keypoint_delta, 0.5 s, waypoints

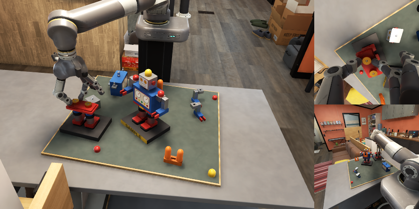R -285 589 798, -1 100 0, 69 0 72, 27, tips 0 -26 175, 30 100 175, 0 24 178, -30 101 174. Base. Camera 752, 3 60 80, 100 -5 0

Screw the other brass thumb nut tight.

R499496500549501483451501516t500497501i500524483m500503500r500523483 B500500500
